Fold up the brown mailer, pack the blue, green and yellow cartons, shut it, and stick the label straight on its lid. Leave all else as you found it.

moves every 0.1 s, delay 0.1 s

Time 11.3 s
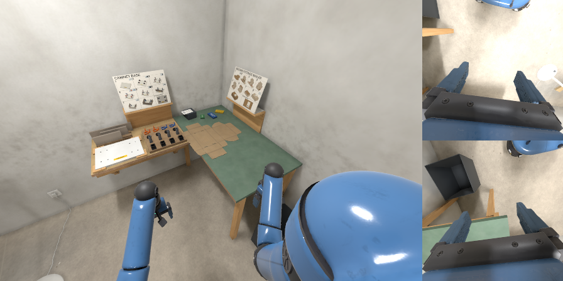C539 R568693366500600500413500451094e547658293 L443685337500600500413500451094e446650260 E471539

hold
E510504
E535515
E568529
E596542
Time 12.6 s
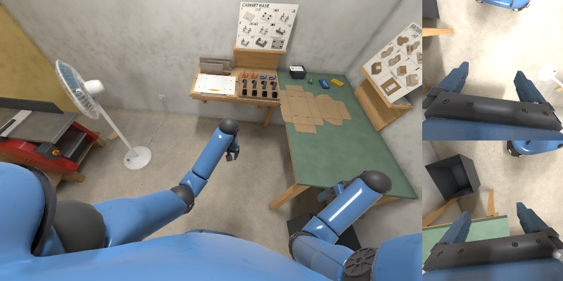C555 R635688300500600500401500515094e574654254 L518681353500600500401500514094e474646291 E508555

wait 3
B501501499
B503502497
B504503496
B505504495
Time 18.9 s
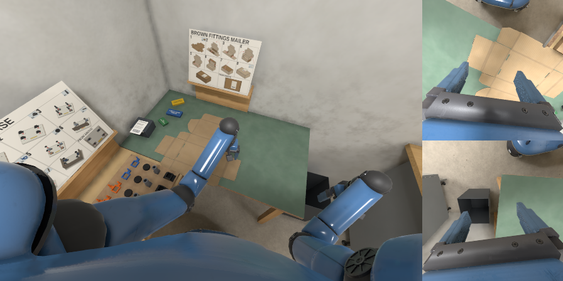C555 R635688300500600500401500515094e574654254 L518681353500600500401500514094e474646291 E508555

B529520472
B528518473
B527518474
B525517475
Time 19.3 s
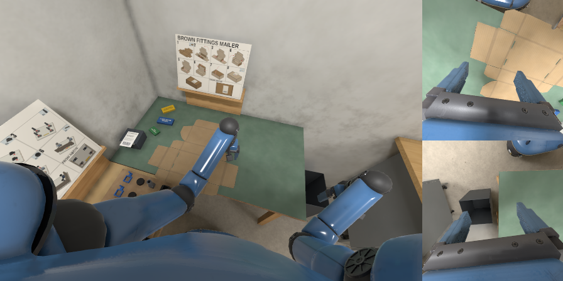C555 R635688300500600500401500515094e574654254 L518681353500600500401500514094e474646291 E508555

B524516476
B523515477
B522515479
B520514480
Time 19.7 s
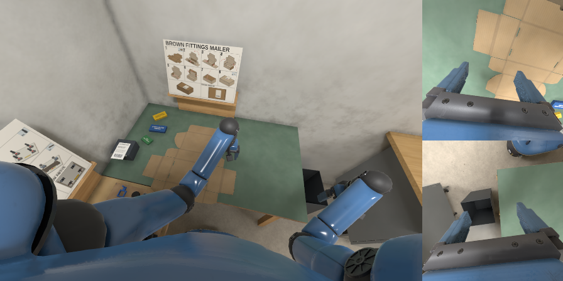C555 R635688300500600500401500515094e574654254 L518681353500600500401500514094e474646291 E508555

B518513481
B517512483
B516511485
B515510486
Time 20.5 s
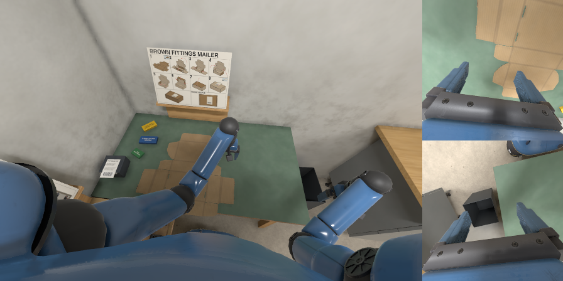C555 R635688300500600500401500515094e574654254 L518681353500600500401500514094e474646291 E508555

B507505493
B505504494
B504502496
B502501498
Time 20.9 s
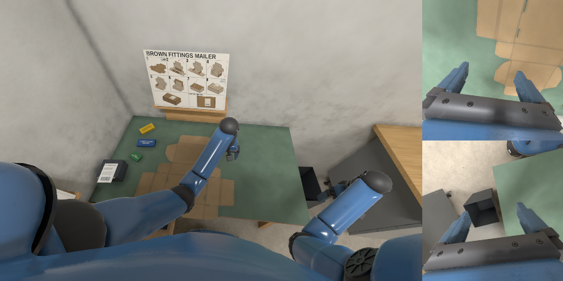C555 R635688300500600500401500515094e574654254 L518681353500600500401500514094e474646291 E508555

hold
hold
hold
hold
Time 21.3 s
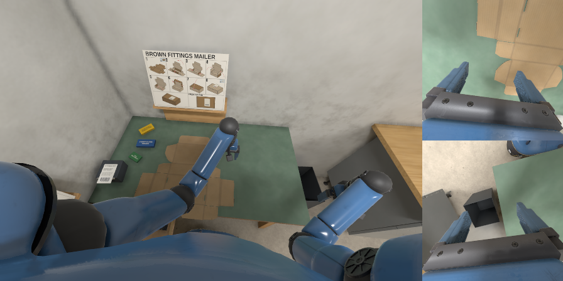C555 R635688300500600500401500515094e574654255 L518680353500600500401500514094e474646291 E508555

hold
R483505513500500500488 L483507497500500500496
R466509527500499500475 L466514494500499500491
R460510531 L458517493
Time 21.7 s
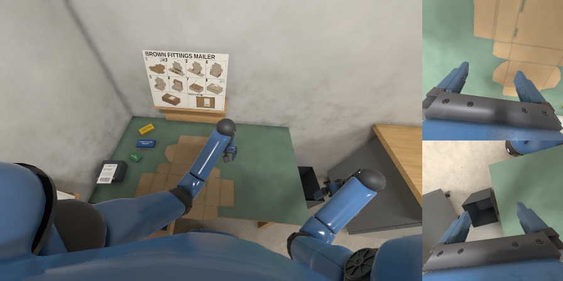C555 R627691306500600500401500514094e570654255 L510684352500600500401500513094e468648287 E508555

R460510530500499500464 L458516493500499500487
R460511530 L460516493
R461511531501499500480 L461516493500499500492
R462511531 L461516493
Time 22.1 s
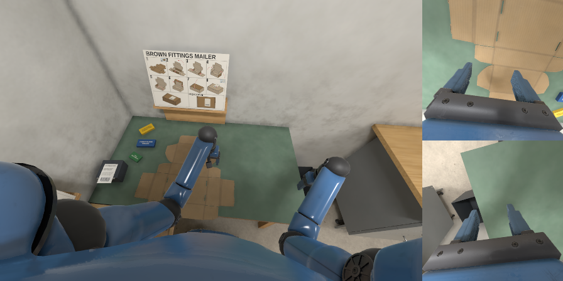C555 R611695320500600499401500512045e566655256 L493691349501600500401501512077e460653279 E508555

R462511531501499501488 L461516493500499501495
R461511531 L460516493
R460511531500499500488 L460516493500499500496
R460510531 L460517493
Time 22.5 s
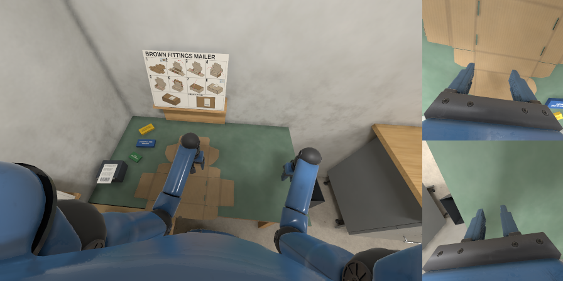C555 R593701334500600499401500511020e563654260 L475698346500600500401501511068e453655271 E508555

R461510531501499500489 L461517493500499501495
R462512531501499501500 L461518493
R463513531500499501492 L463520493500499500497
R464518529 L466524494
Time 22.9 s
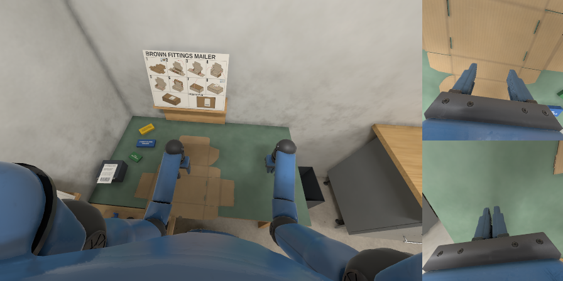C555 R576706347500600499400500510000e561652269 L457707343501600500400501509060e449656264 E508555

R467524526501499500500 L470528495
R477529518 L480530496
R488529510 L490528497501500501500
R496518504 L497516499
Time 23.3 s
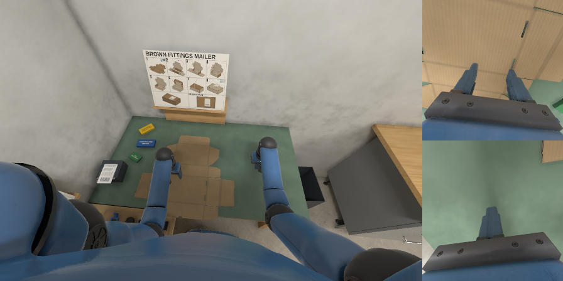C555 R566718355501600499400501509000e559649276 L448720341501600500400501509060e449656261 E508555

hold
R501500500
hold
L500502500
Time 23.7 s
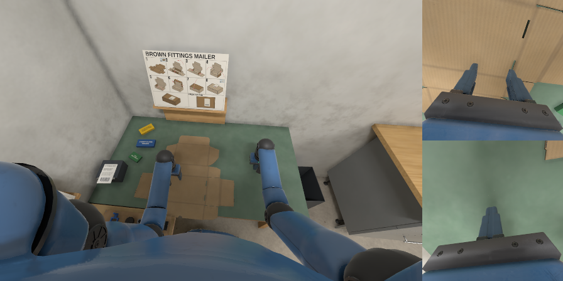C555 R565720356500600500400500509000e558649277 L448720341500600500400500509060e448657261 E508555

L500516500
L500528500
L500524499
L500513499
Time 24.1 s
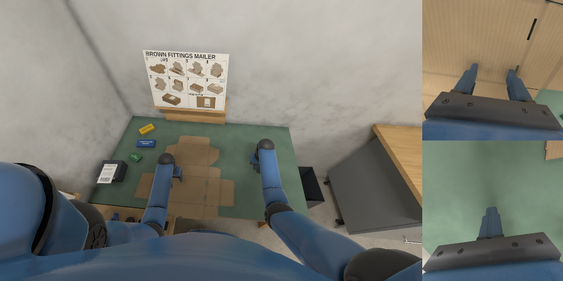C555 R565720356500600500400500509000e558649277 L448730341500600500400500509060e449656262 E508555

L500507500
L501506500
L507505501
L516505502
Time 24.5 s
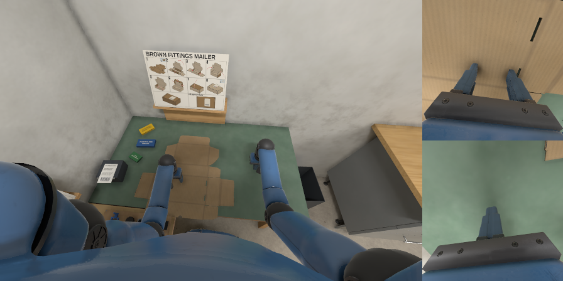C555 R565720356500600500400500509000e558649278 L449731342500600500400500509059e449656264 E508555

L526505504
L533505505500499500500
L539505505
L500500501500500500497
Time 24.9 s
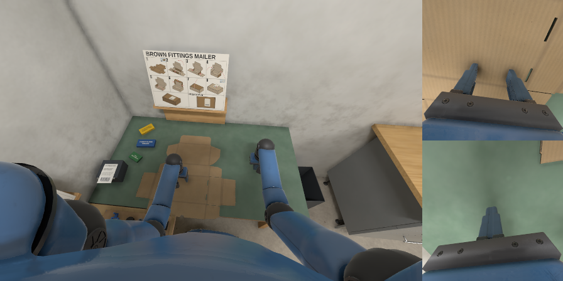C555 R565720356500600500400500509000e558649277 L455731342500600500400500510060e449656264 E508555

hold
hold
hold
hold
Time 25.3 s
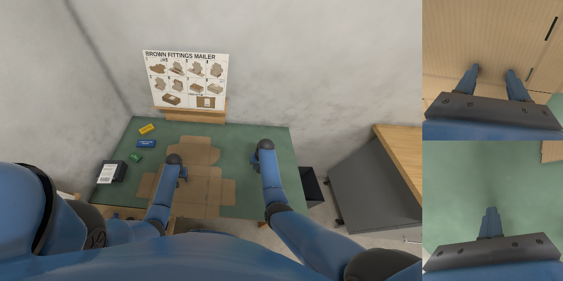C555 R565720356500600500400500509000e558649277 L456731342500600500400500510056e449656264 E508555

R482500497 L496478502500500500460
R463500495 L490459504500500500460
R456499494 L475465510500500500460
R456499494 L461482516500499500471
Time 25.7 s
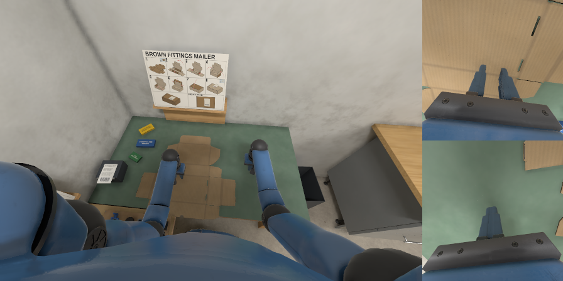C555 R552720354500600500400500509000e554650275 L450719344500600500400500510016e448656265 E508555

R456500495 L454494520
R456500495 L452501520
R457500495 L451504520
R458500495500500501500 L452504520
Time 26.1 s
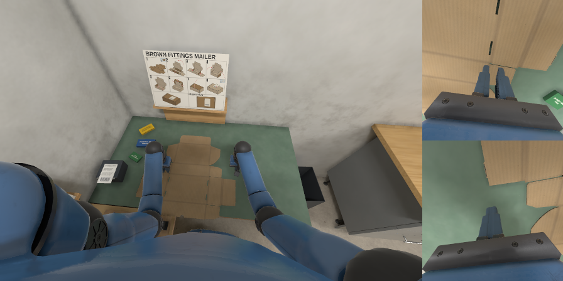C555 R533720352501600500400501509000e548650274 L429719353501600500400501509017e445655275 E508555

R463500495 L458503518
R470499495 L466502514
R483499497 L481500508
R495500499 L494499502
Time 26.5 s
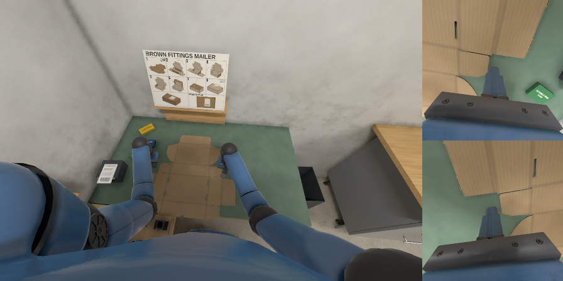C555 R520720350500600500400500509000e545649274 L415720359501600500400501509000e440652284 E508555

hold
hold
hold
hold
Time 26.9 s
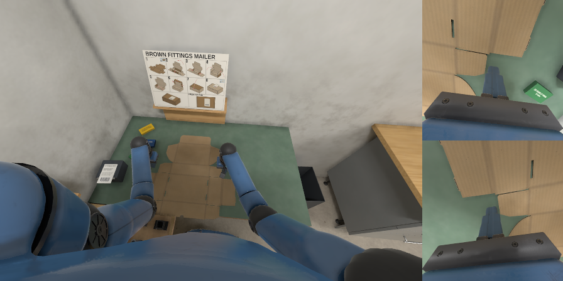C555 R520720350500600500400500509000e544649275 L415719359500600500400500509000e439652284 E508555

hold
hold
R500517500 L501518501
R501533500 L501533501
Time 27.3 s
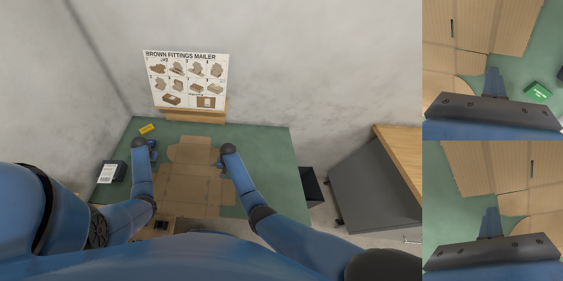C555 R520723350500600500400500509000e544649275 L415723360500600500400500509000e439652284 E508555

R501528500 L501528501
R500514501 L500515501
R499507501 L500508500
R500506499 L500505499
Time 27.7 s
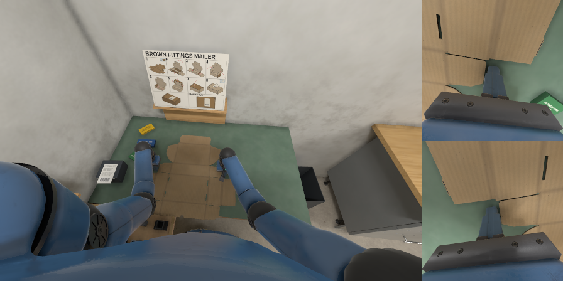C555 R520731350500600500400500509000e543648277 L415732359500600500400500509000e439651286 E508555

R499503499 L501503499
R498502499 L503503499
R495501500 L506502499
R492499500 L508500498
